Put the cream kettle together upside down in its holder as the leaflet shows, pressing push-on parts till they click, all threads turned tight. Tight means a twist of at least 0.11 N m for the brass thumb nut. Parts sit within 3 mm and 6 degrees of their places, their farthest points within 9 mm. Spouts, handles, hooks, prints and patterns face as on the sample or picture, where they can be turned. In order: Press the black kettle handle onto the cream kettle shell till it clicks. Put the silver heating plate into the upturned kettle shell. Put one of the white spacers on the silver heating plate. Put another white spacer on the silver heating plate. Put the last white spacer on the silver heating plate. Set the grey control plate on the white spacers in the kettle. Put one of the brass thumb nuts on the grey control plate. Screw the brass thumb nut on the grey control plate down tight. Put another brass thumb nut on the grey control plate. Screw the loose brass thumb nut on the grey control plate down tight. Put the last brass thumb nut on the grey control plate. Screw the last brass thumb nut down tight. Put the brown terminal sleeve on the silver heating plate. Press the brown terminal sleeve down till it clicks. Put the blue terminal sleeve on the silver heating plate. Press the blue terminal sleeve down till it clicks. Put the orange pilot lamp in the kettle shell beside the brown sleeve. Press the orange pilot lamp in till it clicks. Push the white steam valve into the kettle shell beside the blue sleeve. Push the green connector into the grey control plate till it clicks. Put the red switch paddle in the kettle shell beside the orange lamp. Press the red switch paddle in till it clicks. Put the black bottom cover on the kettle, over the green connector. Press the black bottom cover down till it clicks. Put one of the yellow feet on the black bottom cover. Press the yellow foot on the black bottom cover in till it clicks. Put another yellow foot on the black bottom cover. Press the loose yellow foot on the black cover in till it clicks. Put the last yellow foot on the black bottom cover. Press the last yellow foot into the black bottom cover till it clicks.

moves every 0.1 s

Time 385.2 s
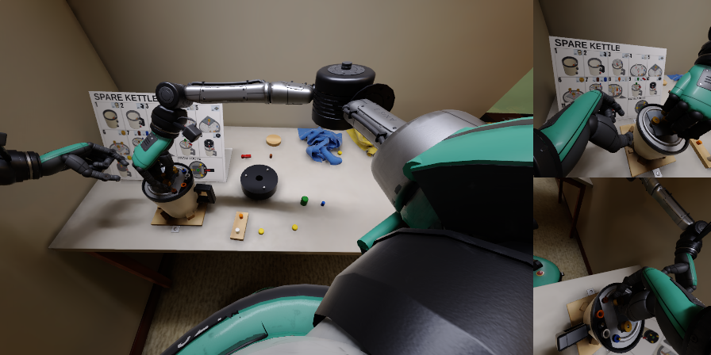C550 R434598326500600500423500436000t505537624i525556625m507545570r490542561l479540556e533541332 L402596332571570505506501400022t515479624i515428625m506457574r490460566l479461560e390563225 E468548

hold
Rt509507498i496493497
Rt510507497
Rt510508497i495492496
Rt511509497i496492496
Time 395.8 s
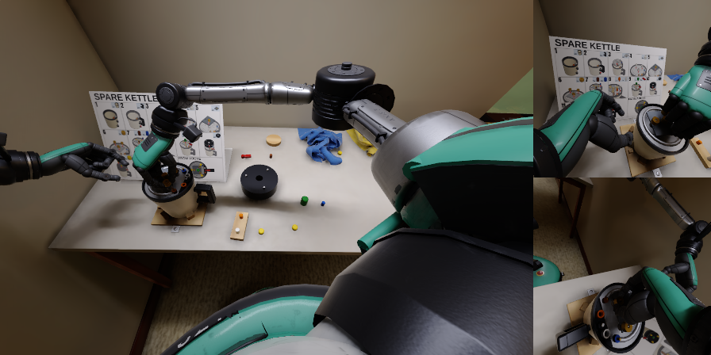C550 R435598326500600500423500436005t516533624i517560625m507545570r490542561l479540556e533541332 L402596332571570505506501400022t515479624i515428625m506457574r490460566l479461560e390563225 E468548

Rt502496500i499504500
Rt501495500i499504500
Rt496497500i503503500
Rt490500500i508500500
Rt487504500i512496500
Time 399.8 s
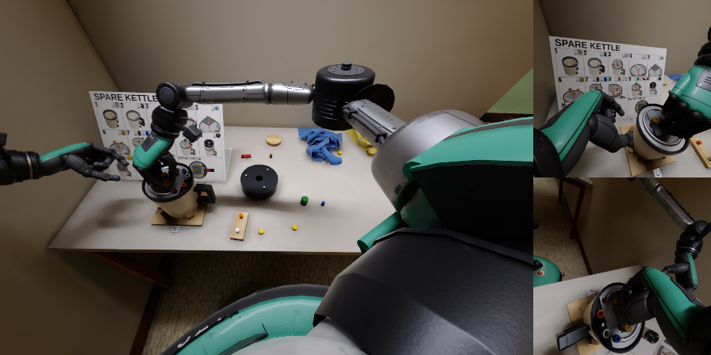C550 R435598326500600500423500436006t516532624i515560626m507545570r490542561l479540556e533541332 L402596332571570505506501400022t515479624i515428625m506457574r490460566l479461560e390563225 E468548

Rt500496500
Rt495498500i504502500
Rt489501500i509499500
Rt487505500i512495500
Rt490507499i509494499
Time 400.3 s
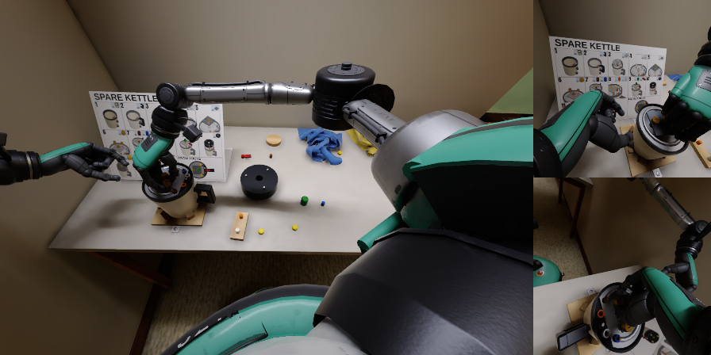C550 R435598326500600500423500436009t507530624i524563626m507545570r490542561l479540556e533541332 L402596332571570505506501400022t515479624i515428625m506457574r490460566l479461560e390563225 E468548

Rt498508500i503493499
Rt505510499i497490498
Rt509511499i494489497
Rt509507499i495492498
Rt509507498i496493497
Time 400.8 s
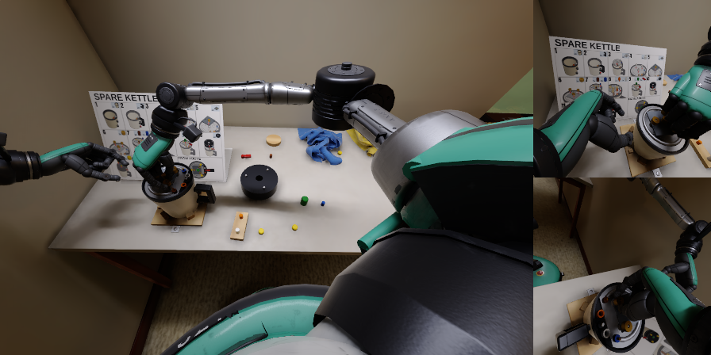C550 R435598326500600500423500436000t505537624i525556625m507545570r490542561l479540556e533541332 L402596332571570505506501400022t515479624i515428625m506457574r490460566l479461560e390563225 E468548

Rt509507498i496493497
Rt510507497i496493496
Rt510508497i495492496
Rt511509497
Ri496491497
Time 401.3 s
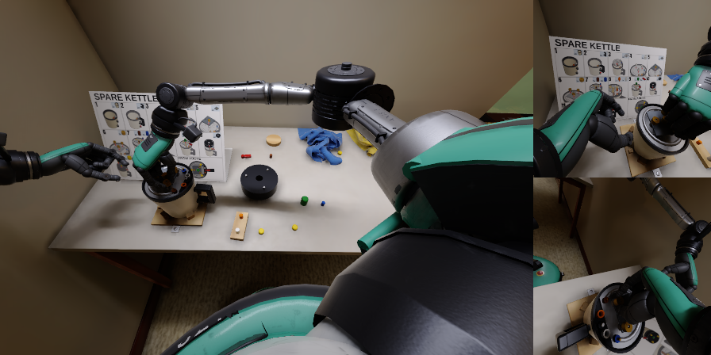C550 R435598326500600500423500436003t509534624i520559625m507545570r490542561l479540556e533541332 L402596332571570505506501400022t515479624i515428625m506457574r490460566l479461560e390563225 E468548

Rt510511497
hold
Rt504499500i498501500
Rt503496500i499504500
Rt502496499i499504499
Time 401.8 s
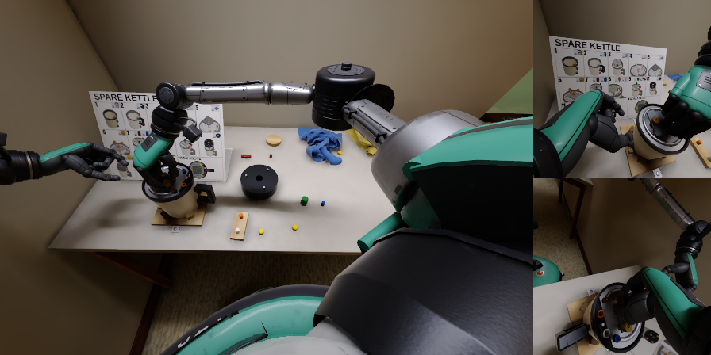C550 R435598326500600500423500436007t517531624i516562626m507545570r490542561l479540556e533541332 L402596332571570505506501400022t515479624i515428625m506457574r490460566l479461560e390563225 E468548

Rt497497499i502503499
Rt491500500i507501500
Rt487503500i511497500
Rt488506500i511494500
Rt494507500i505493500
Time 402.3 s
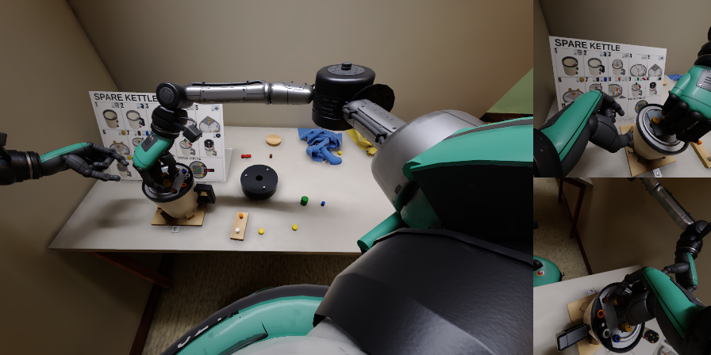C550 R435598326500600500423500436007t505532624i527561625m507545570r490542561l479540556e533541332 L402596332571570505506501400022t515479624i515428625m506457574r490460566l479461560e390563225 E468548

Rt503509499i499491499
Rt508511498i495489497
Rt510508499i495491497
hold
Rt509507498i496493497
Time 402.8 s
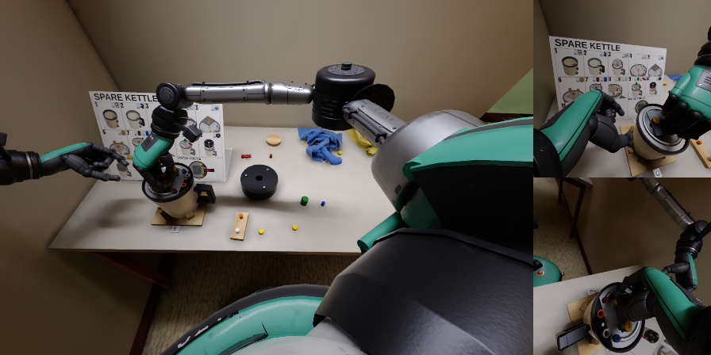C550 R435598326500600500423500436000t506537624i525556625m507545570r490542561l479540556e533541332 L402596332571570505506501400022t515479624i515428625m506457574r490460566l479461560e390563225 E468548

Rt509507498i495493497
Rt510507497
Rt510508497i495492496
Rt511510496i496491496
Ri497490496
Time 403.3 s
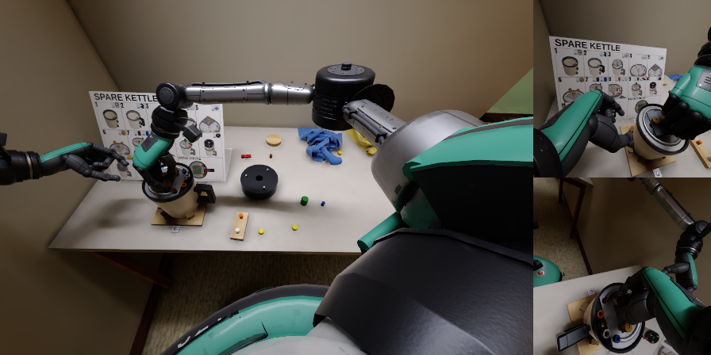C550 R435598326500600500423500436004t511533624i519559625m507545570r490542561l479540556e533541332 L402596332571570505506501400022t515479624i515428625m506457574r490460566l479461560e390563225 E468548

Rt509512497
Rt504500500i498501500
Rt503498500i498503500
Rt502496499i498505500
Rt499497500i500503500
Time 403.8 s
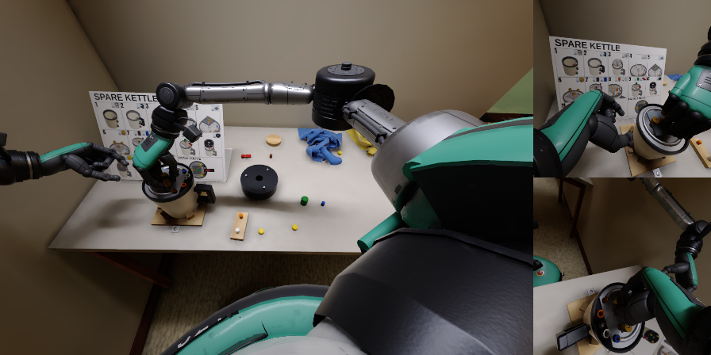C550 R435598326500600500423500436008t517531624i515563625m507545570r490542561l479540556e533541332 L402596332571570505506501400022t515479624i515428625m506457574r490460566l479461560e390563225 E468548

Rt494498500i506502500
Rt489502500i511498500
Rt487505500i512495500
Rt492507500i508494500
Rt499508500i501492499
